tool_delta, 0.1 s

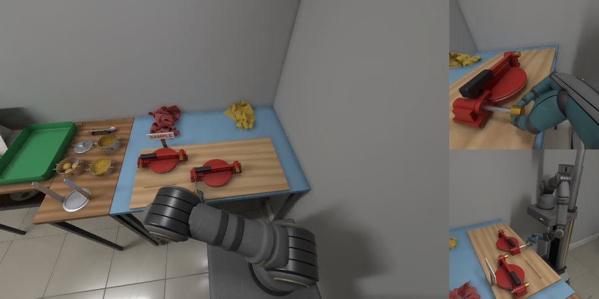R -120 730 337, -9 57 82, 99 0 10, 3, tips 10 26 104, 13 50 105, 5 34 54. Base. Camera 777, 0 79 62, 100 0 0

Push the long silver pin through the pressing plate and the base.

R515499522499500501497t504518494i503482493m500500500 B500500500
